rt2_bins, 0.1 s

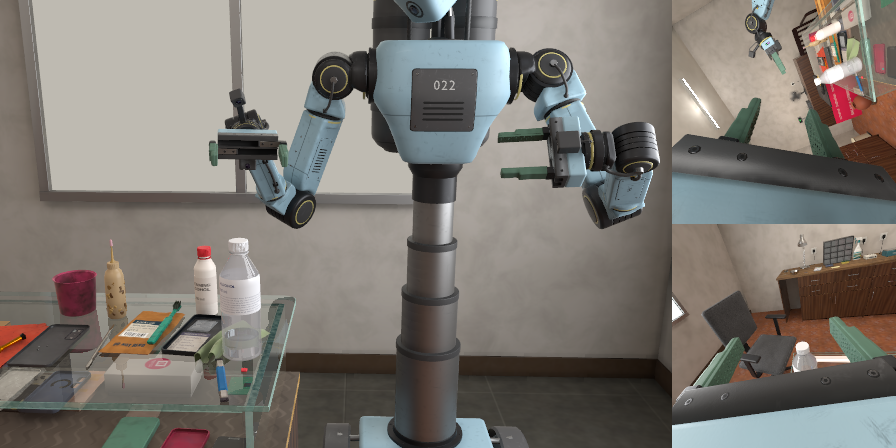R 417 -374 318, 97 19 -14, 20 -98 4, 110. L 429 70 330, -9 -99 -7, 60 0 -80, 58. Camera 1553 -185 493, -97 -3 -25, -3 100 0

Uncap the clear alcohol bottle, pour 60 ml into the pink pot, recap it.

0 132 129 114 129 130 121 0 128 128 128 125 87 127 121
